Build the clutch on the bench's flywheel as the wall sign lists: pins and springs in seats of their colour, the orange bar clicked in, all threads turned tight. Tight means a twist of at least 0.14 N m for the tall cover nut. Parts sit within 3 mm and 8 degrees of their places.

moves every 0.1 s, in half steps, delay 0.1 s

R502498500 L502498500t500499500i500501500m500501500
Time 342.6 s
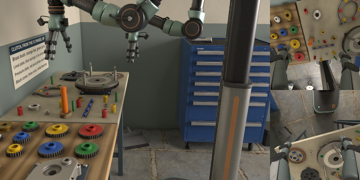C519 R499573598500600500474500404126t500425646i512574647m488574647e573532574 L426549502500600500526500596126t500575645i512426647m488426647e499514483

R514494505 L507508486500504500500t500491500i500509500m500509500
R530488513 L517522465500510500500t500488500i500512500m500512500
R557482530 L530542435500516500500t500489500i500511500m500511500
R578474547 L539560411500522500500t500492500i500511500m500511500
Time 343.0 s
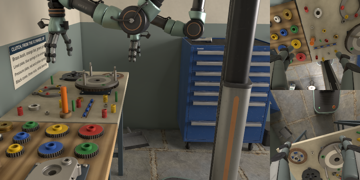C519 R503572600500600500473500404126t500425646i512574647m488574647e575533575 L427552498500600500531500595111t500565646i512436647m488436647e501516480

R588470557 L539560411500524500500t500494500i500511500m500511500
R584468561 L530544435500518502500t500494500i500511500m500511500
R574468559500500500500 L519526459500512502500t500494500i500511500m500511500
R560472556 L509514482t500493500i500511500m500511500
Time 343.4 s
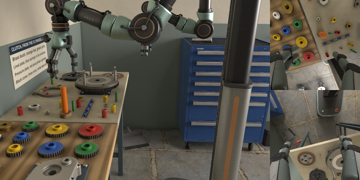C519 R520565611500600500474500404126t500425646i512574647m488574647e592533595 L434563481500600500544500590090t500557646i512449647m488449647e509522465

R550474548 L502502496t500492500i500511500m500511500
R544474544 Lt500492500i500511500m500511500
R540476541 Lt500491500i500512500m500512500
R535482535 Lt500491500i500510500m500510500
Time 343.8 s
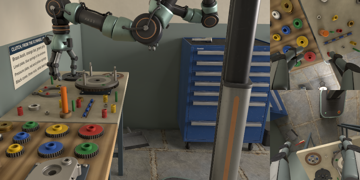C519 R530560622500600500473500404126t500425646i512574647m488574647e607519625 L434564480500600500546500589067t500547646i512463647m488463647e511522463

R521488521 Lt500491500i500505500m500505500
Lt500489500i500503500m500503500
Lt500497499i500504499m500504499
Lt500483496i500515496m500515496
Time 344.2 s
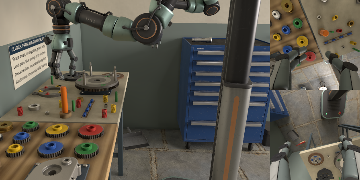C519 R533558626500600500473500404126t500425646i512574647m488574647e611503642 L435564480500600500546500589048t500536646i512470647m488470647e511522463

Lt500495500i500501500m500501500
R504498500 Lt500485497i500508498m500508498
Lt500503501i500493501m500493501
L504496498i500494501m500494501
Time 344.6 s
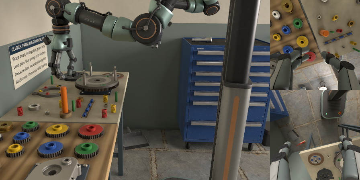C519 R533558625500600500473500404126t500425646i512574647m488574647e611503642 L434564480500600500546500589028t500523644i512478645m488478645e511522463

hold
hold
hold
hold
B500498496
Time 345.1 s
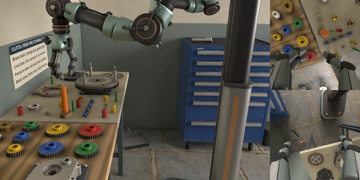C519 R533558625500600500473500404126t500425646i512574647m488574647e611503643 L435564480500600500546500589041t500530645i512471646m488471646e511522463

B502490484
B504479467
B506469450
B507462438
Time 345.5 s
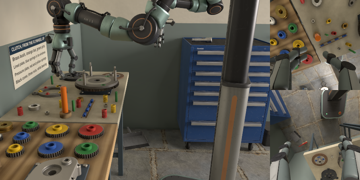C519 R540558632500600501468501405126t500425646i512574647m488574647e617503645 L432565493500600501551499586041t500530645i512471646m488471646e508522470

B507458434
B507460437
B506466445
B504476460
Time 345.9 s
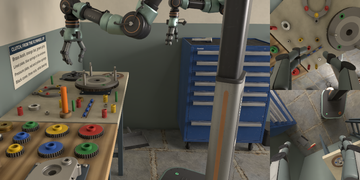C519 R564559658500600500450500413126t500425646i512574647m488574647e640503654 L432564542500600500566501575041t500530645i512471646m488471646e502522501

B502488479
hold
hold
hold
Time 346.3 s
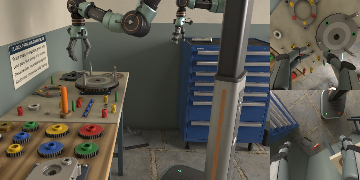C519 R572558663500600500446500416126t500425646i512574647m488574647e651503655 L434564553500600500570501571041t500530645i512471646m488471646e501522514

hold
L506496508
hold
hold
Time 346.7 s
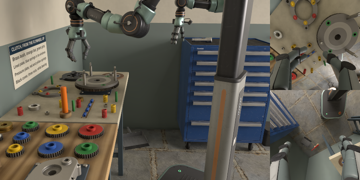C519 R571558662500600500446500416126t500425646i512574647m488574647e650503655 L433564553500600500570500571041t500530645i512471646m488471646e501522514

hold
hold
hold
L502524490500506500500
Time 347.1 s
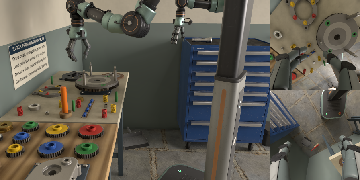C519 R571558662500600500446500416126t500425646i512574647m488574647e651503656 L433564553500600500570500571041t500530645i512471646m488471646e501523514

L503554480500512500500
L503588466498520502500
L502614456498526502500
L502624452500528502500
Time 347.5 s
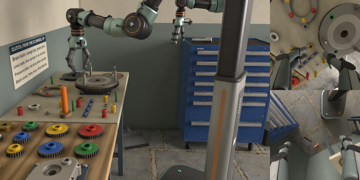C519 R571558663500600500446500416126t500425646i512574647m488574647e650503656 L434578548499600499577501563041t500530645i512471646m488471646e503524511

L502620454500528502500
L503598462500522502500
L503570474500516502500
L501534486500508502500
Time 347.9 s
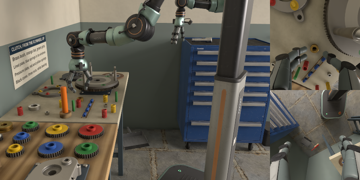C519 R571558662500600500446500416126t500425646i512574647m488574647e650503656 L434601540499600499587501549041t500530645i512471646m488471646e505525508

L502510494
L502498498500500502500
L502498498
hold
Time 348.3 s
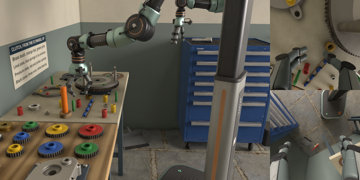C519 R571558662500600500446500416126t500425646i512574647m488574647e650503655 L434604539498600499588502547041t500530645i512471646m488471646e505525508

L502496502500502500500
L510486510500518500500
L523478519500534500500
L537480529500548500500
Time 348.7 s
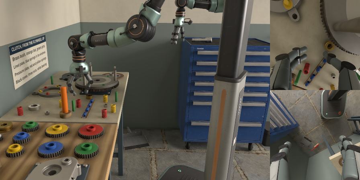C519 R571558662500600500446500416126t500425646i512574647m488574647e650503655 L435602540498600499592502539041t500530645i512471646m488471646e506526508

L545490534500556500500
L539508533500554500500
L525522523500542500500
L512518512500524500500
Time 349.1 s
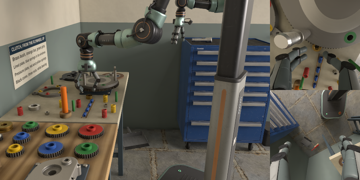C519 R571558662500600500446500416126t500425646i512574647m488574647e650503655 L443602547497600500600503503041t500530645i512471646m488471646e513528509

hold
hold
L500498498500500500500
hold
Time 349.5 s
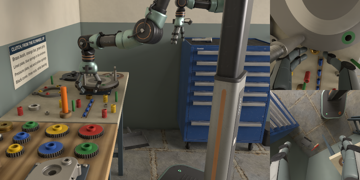C519 R571558662500600500446500416126t500425646i512574647m488574647e650503655 L444604548497600500600503496041t500530645i512471646m488471646e514529511

hold
L502508498
L502520498
L502524498
L502522498
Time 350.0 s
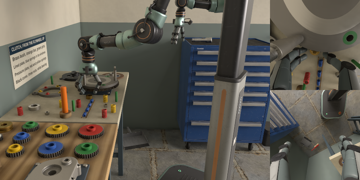C519 R571558662500600500446500416126t500425646i512574647m488574647e650503655 L444606548497600500600503496041t500530645i512471646m488471646e514529511

L502516498
L502510498
hold
hold
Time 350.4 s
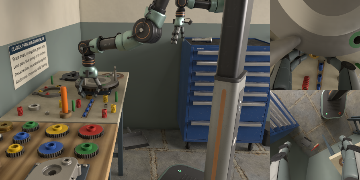C519 R571558662500600500446500416126t500425646i512574647m488574647e650503655 L444610548497600500600503496041t500530645i512471646m488471646e513528513

Lt500497500i500504500m500504500
Lt500496500i500505500m500505500
Lt500496500
Lt500496500i500505500m500505500
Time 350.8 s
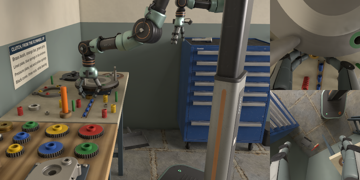C519 R571558662500600500446500416126t500425646i512574647m488574647e650503655 L444610548497600500600503496035t500527645i512475646m488475646e513528513

Lt500496500i500505500m500505500
Lt500496500
Lt500490497i500507498m500507498
Lt500478491i500517494m500517494
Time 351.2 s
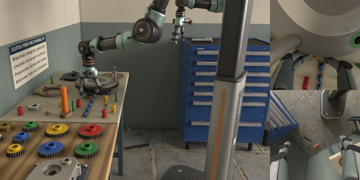C519 R571558662500600500446500416126t500425646i512574647m488574647e650503655 L444610548497600500600503496027t500523645i512479647m488479647e513528513

Lt500470485i500524490m500524490
L500494498t500475488i500521492m500521492
L500490494t500477490i500519493
L500490488t500479491i500517493m500519493
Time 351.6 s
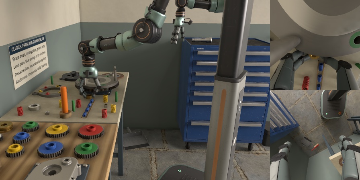C519 R571558662500600500446500416126t500425646i512574647m488574647e650503655 L444609548497600500600503496022t500520644i512481646m488480646e513528512

L501492484t500481492i500516494m500517494
L502490488t500482493i500515495
L502486494t500483494m500516495
L506470496500502500500i500514495m500515495
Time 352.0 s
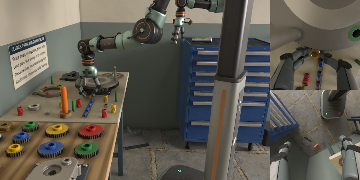C519 R571558662500600500446500416126t500425646i512574647m488574647e650503655 L444608546497600500600503496022t500520644i512481646m488480646e514529510

L512452494500504500500t500483493
L522436493500506500500t500485494i500512496m500513496
L532436499502506500500t500486495i500511497m500512496
L539448519500508500500t500487495i500510497m500511496
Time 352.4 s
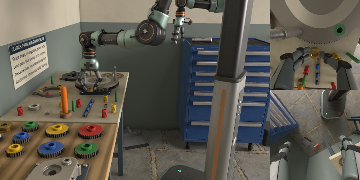C519 R571558662500600500446500416126t500425646i512574647m488574647e650503655 L447598545497600500600503493023t500521645i512481646m488480646e517530506

L540462543500510500500t500487496
L533474571500510498500t500488496i500509497m500510497
L519484587500510498500
L495482592500510500500t500489496m500509497
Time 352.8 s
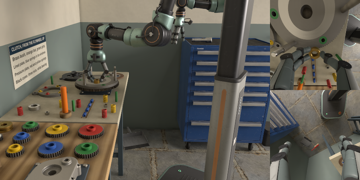C519 R571558662500600500446500416126t500425646i512574647m488574647e650503655 L454590556498600501599502486023t500521645i512481646m488480646e522531511

L477480583500510500500i500508497
L470482567500508500500t500490496
L476490547500506500500t500490497
L487496524
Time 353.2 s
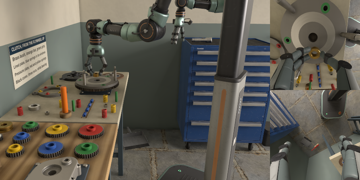C519 R571558663500600500446500416126t500425646i512574647m488574647e650503655 L449587572498600500598502480023t500521645i512481646m488480646e518528527

Lt500488496m500510497
hold
hold
Lm500509497
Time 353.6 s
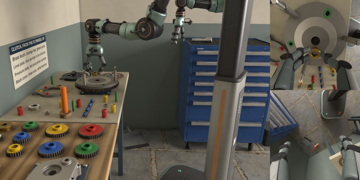C519 R571558662500600500446500416126t500425646i512574647m488574647e651503656 L448587574498600500598502479023t500521645i512481646m488481646e516527530

L500498498
hold
L498498498
hold
hold
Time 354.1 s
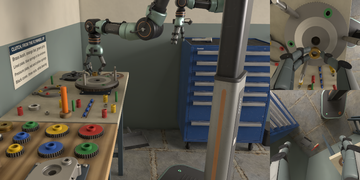C519 R571558663500600500446500416126t500425646i512574647m488574647e650503655 L448587574498600500598502479023t500521645i512481646m488480646e516527530

hold
L504512510
L509526524502502498500
L509532528
L507528524502500498500
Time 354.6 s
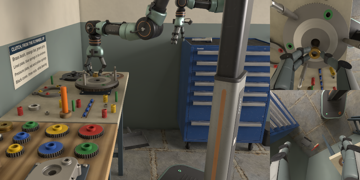C519 R571558662500600500446500416126t500425646i512574647m488574647e651503655 L449590577498600501598502479023t500521645i512481646m488480646e516526532

L506522512
L504514502
L502508498500500500500
L500506498
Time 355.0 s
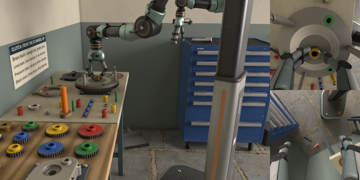C519 R571558663500600500446500416126t500425646i512574647m488574647e651503656 L450596580499600501598501479023t500521645i512481646m488480646e515525534

hold
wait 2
Lt500494498i500504499m500505499
Lt500501500i500501500m500501500
Lt500502500i500499500m500499500
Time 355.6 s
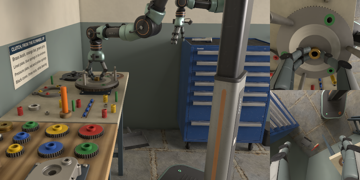C519 R571558662500600500446500416126t500425646i512574647m488574647e650503655 L450596580499600501598501479025t500522645i512481646m488480647e514525535

L502502498t500502500i500497500m500497500
hold
Lt500501500
L502490496
L502476496
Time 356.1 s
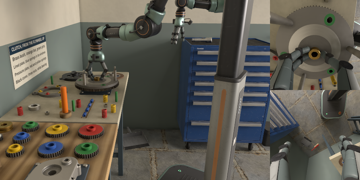C519 R571558663500600500446500416126t500425646i512574647m488574647e650503656 L450597580499600501598501479029t500524645i512478646m488477647e515525535

L500474498498500498500t500492500i500507500m500508500
L500484500t500496499i500502500m500503499
Lt500482493i500513496m500514495
Lt500498500i500502500m500503500
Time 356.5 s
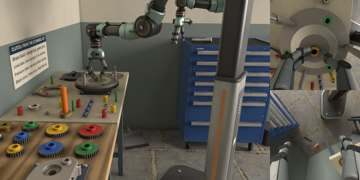C519 R571558662500600500446500416126t500425646i512574647m488574647e651503656 L450593580500600500598500479021t500520645i512481646m488481646e515525535

Lt500500502i500502501m500501501
Lt500502503i500500502m500500502
Li500503501m500503501
Lt500489496i500508497m500508497
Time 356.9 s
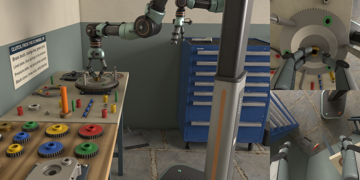C519 R571558663500600500446500416126t500425646i512574647m488574647e651503656 L450593580500600500598500479013t500516645i512485646m488485646e515525535

Lt500473485i500521490m500521490
Lt500497499i500503499m500503499
L502502496t500493497i500508498m500507498
L502510496t500511506i500493504m500493504
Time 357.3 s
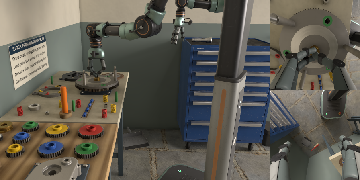C519 R571558663500600500446500416126t500425646i512574647m488574647e651503656 L450593580500600500598500479000t500502640i512495643m488495643e515525535

L500520496
L500522498
L502530496t500507503i500492503m500493503
L504538496t500508503i500491503m500491503
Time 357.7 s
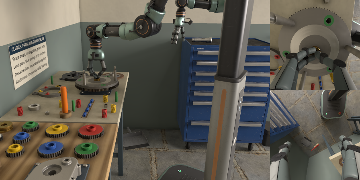C519 R572558662500600500446500416126t500425646i512574647m488574647e650503655 L450595580500600500598500479000t500508643i512494644m488494644e514524535

L504542496t500508503i500489504m500489504
L504548496500500498500t500509504i500488505m500488505
L504550496t500510505i500486506m500486507
Lt500512505i500486506m500486506
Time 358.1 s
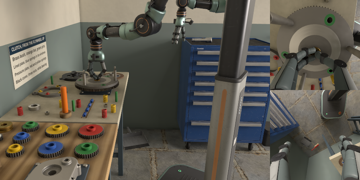C519 R572558662500600500446500416126t500425646i512574647m488574647e650503655 L450597580499600501598501479000t500508642i512494643m488494643e513524536

Lt500513506i500485506m500485506
Lt500514507i500484507m500483507
Lt500516507i500483507m500482507
L504528496t500524506i500475506m500474506
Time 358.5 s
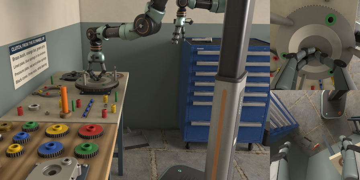C519 R572558662500600500446500416126t500425646i512574647m488574647e650503655 L449597581499600501598501479000t500508643i512492645m488493644e513524535

L504514496t500525505i500474505m500473505
L506502496t500526505i500474505m500473505
L506496496t500521503i500481503
L505478486500498498500t500518500i500482500m500482500
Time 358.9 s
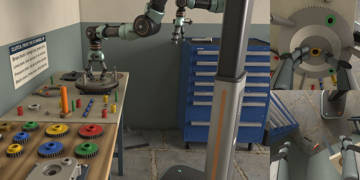C519 R571558663500600500446500416126t500425646i512574647m488574647e650503655 L449596581500600500598500479040t500529648i512472649m488471649e513524535

L507446468500496500500t500502498i500487498m500488498
L506422442500492502500t500491498i500505498m500505498
L503416418500488500500t500487498i500513498m500514498
L492430398500486500500i500514499m500514499
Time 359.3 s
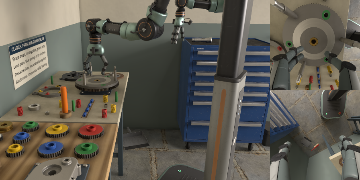C519 R571558663500600500446500416126t500425646i512574647m488574647e650503656 L450585573499600500599501483051t500532647i512464648m488463648e517527530

L476454387500488500500m500509499
L462478379500488500500i500504499
L453492374500486500500
L453500374500486500500
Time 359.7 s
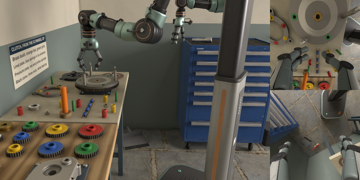C519 R571558662500600500446500416126t500425646i512574647m488574647e650503656 L445576549499600500600501492034t500526646i512475647m488475647e513529511

L457500373500486500500
L459498371500486502500
L463496373500486502500
L465496373500486502500
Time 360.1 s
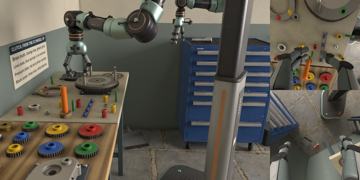C519 R571558662500600500446500416126t500425646i512574647m488574647e650503656 L435576523498600500600502502034t500526646i512475646m488475647e506522487

L467494377500486502500
L472496391500488502500
L483498419500490502500
L492500448
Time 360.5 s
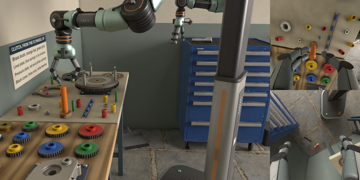C519 R571558662500600500446500416126t500425646i512574647m488574647e650503656 L429576499497600500599503512034t500526646i512475646m488475647e503510468

L499500478
hold
hold
hold
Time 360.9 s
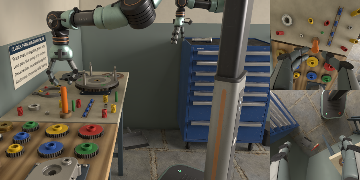C519 R571558662500600500446500416126t500425646i512574647m488574647e650503655 L428576495497600500599503513034t500526646i512475646m488475647e502506464

L502498500
L504498500
L504498502
hold
hold
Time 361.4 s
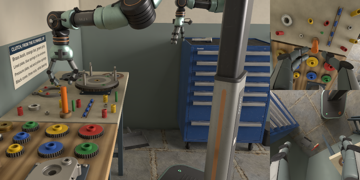C519 R571558662500600500446500416126t500425646i512574647m488574647e650503655 L428576495497600500599503513034t500526646i512475646m488475647e503506464

hold
L502500500500492500500
L502504500500484500500
L502506500500476500500
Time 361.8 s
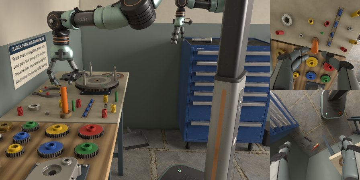C519 R571558662500600500446500416126t500425646i512574647m488574647e650503655 L428576495497600500599503517034t500526646i512475646m488475647e503507464

L502510500500474500500
L502524500500482500500
L502540500
L502550500
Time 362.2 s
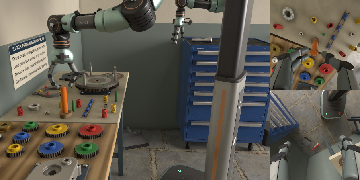C519 R571558662500600500446500416126t500425646i512574647m488574647e650503655 L428581495497600499595503531034t500526646i512475646m488475647e503509466

L502552500
L502550500
L500546500
L502536500
